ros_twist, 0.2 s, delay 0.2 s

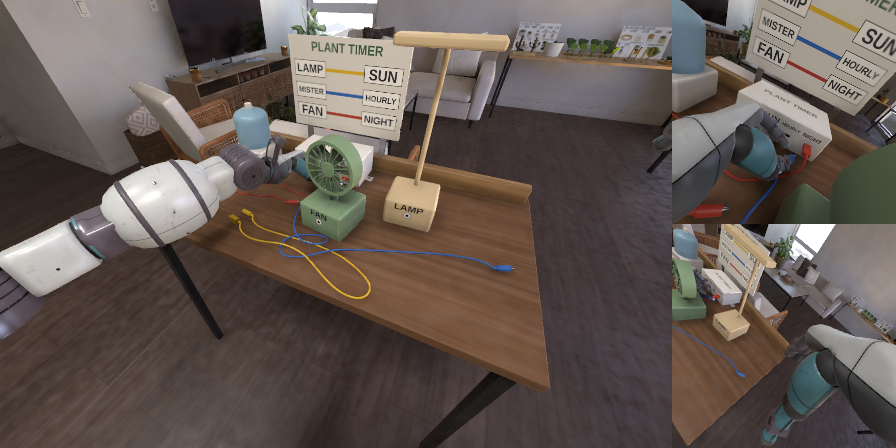R 536 -397 315, 0 0 -100, 100 0 0, 119, tips 21 -14 152, 30 130 154, 6 130 155. L 914 80 41, 12 -80 -59, -98 -17 3, 0, tips 21 -53 151, 30 -90 155, 9 -54 93. Base. Camera 258 6 452, 75 5 -66, 7 -100 0

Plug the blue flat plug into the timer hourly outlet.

right_twist: {linear: {x: 0.000, y: 0.000, z: 0.000}, angular: {x: 0.00, y: 0.00, z: 0.00}}
right_gripper: {position: 0.119}
right_thumb: {thumb_x: 0.000, thumb_y: 0.000, thumb_z: 0.000}
right_index: {index_x: 0.000, index_y: 0.000, index_z: 0.000}
right_middle: {middle_x: 0.000, middle_y: 0.000, middle_z: 0.000}
left_twist: {linear: {x: 0.006, y: -0.018, z: -0.034}, angular: {x: 0.00, y: 0.00, z: 0.00}}
left_gripper: {position: 0.000}
left_thumb: {thumb_x: 0.000, thumb_y: 0.000, thumb_z: 0.000}
left_index: {index_x: 0.000, index_y: 0.000, index_z: 0.000}
left_middle: {middle_x: 0.000, middle_y: 0.000, middle_z: 0.000}
cmd_vel: {linear: {x: 0.000, y: 0.000}, angular: {z: 0.00}}
